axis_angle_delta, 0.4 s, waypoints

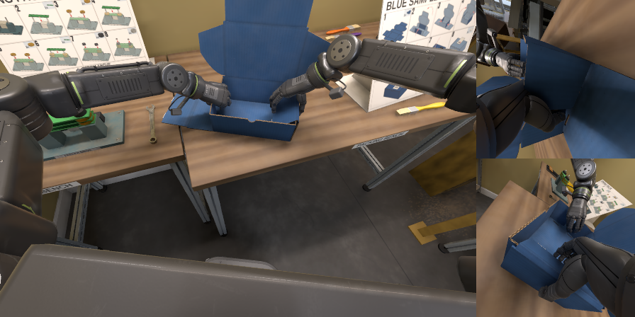R 569 -95 52, 0 0 -100, 12 99 0, 60, tips 13 3 104, 18 76 105, 3 76 105, -10 76 102, -23 77 91. L 605 107 25, 58 -8 -81, 14 99 0, 0, tips 14 -29 103, 18 -39 104, 6 -39 103, -11 -37 101, -23 -39 92. Base. Head 6 57. Camera 121 6 467, 54 5 -84, 10 -99 0

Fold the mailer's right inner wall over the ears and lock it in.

right position: 0.0 0.1 -0.5; rotation: -0.56 0.81 0.16 0.1; gripper: 5.3; thumb: 0.0 0.5 0.0; index: 0.0 -0.5 0.0; middle: 0.0 0.0 0.1; ring: 0.0 -0.5 0.0; little: -0.1 -0.5 0.1
left position: 0.0 0.1 -0.9; rotation: -0.29 -0.96 -0.02 2.0; thumb: 0.2 -2.8 -1.4; index: -0.3 1.8 -0.9; middle: -0.1 0.6 -0.3; ring: 0.1 0.3 -0.2; little: 0.0 0.0 0.0
base: 0.0 0.0 0.0
